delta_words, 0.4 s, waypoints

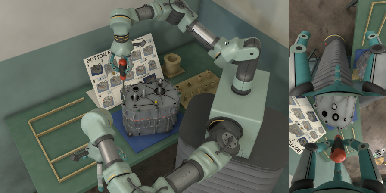R -90 911 1097, -1 100 0, -30 0 -96, 27, tips 0 -20 146, 19 11 146, -20 11 146. L -140 983 646, 0 100 1, -85 0 52, 142, tips 0 82 146, 71 -41 147, -71 -41 147. Base. Camera 1295, 0 70 71, 100 0 0

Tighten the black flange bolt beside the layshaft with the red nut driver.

R down 4 cw 1 close 15t499505498i485496494m518493492 L right 0t500500500i500500500m500500500 B500500500
